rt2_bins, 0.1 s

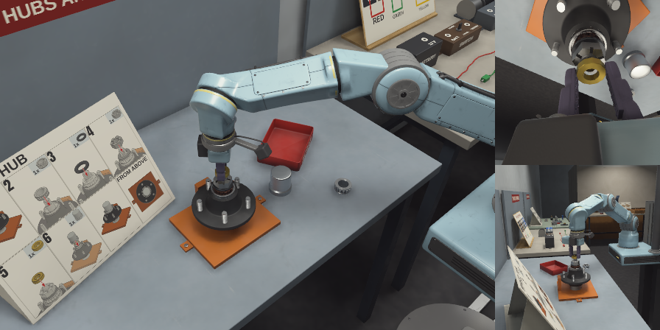R 512 531 1041, 0 0 -100, 74 -67 0, 30. Base. Camera -83 948 1755, 56 -46 -69, -64 -77 0

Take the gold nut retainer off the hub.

0 127 127 133 128 128 128 253 128 128 128
